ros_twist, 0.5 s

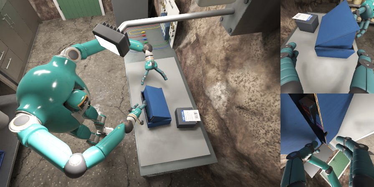R 503 96 108, 15 86 -48, -66 -28 -70, 47, tips 0 -33 146, 12 31 146, -12 31 147. L 562 273 146, 36 -76 -54, -91 -42 0, 126, tips 0 87 139, 12 -85 140, -12 -84 141. Base. Camera 619 -335 1005, -13 49 -86, 98 21 -3

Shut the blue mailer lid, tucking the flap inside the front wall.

right_twist: {linear: {x: 0.000, y: 0.000, z: 0.000}, angular: {x: 0.00, y: 0.00, z: 0.00}}
right_gripper: {position: 0.051}
right_thumb: {thumb_x: 0.000, thumb_y: -0.002, thumb_z: 0.000}
right_index: {index_x: 0.000, index_y: 0.000, index_z: 0.000}
right_middle: {middle_x: 0.000, middle_y: 0.000, middle_z: 0.000}
left_twist: {linear: {x: 0.123, y: -0.075, z: 0.104}, angular: {x: 0.30, y: 0.17, z: 0.19}}
left_gripper: {position: 0.126}
left_thumb: {thumb_x: 0.000, thumb_y: 0.001, thumb_z: 0.001}
left_index: {index_x: 0.000, index_y: 0.000, index_z: 0.002}
left_middle: {middle_x: 0.000, middle_y: -0.003, middle_z: 0.000}
cmd_vel: {linear: {x: 0.000, y: 0.000}, angular: {z: 0.000}}
